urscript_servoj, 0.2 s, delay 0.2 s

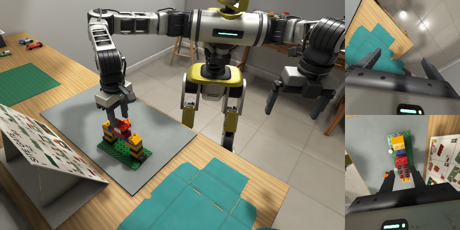R joints 104 59 -104 89 -82 89 -36, 478 -343 166, 0 1 -100, 91 -42 0, 44. L joints 114 30 -99 78 -70 98 -132, 500 157 286, 0 0 -100, 0 100 0, 110. Torso joints 385. Base. Camera 991 -116 661, -75 -7 -66, -13 99 3
servoj([1.8222, 1.0262, -1.8068, 1.5510, -1.4361, 1.5522, -0.6258]) # right
rq_move(154) # right
servoj([1.9978, 0.5265, -1.7199, 1.3632, -1.2248, 1.7141, -2.3068]) # left
rq_move(0) # left
set_torso([0.385])
set_base([0.000, 0.000, 0.0000])

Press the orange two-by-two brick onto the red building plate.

servoj([1.8753, 1.2351, -1.7603, 1.8098, -1.4459, 1.6424, -1.0076]) # right
rq_move(146) # right
servoj([1.9972, 0.5254, -1.7201, 1.3617, -1.2250, 1.7140, -2.3072]) # left
set_base([0.000, 0.000, 0.0002])
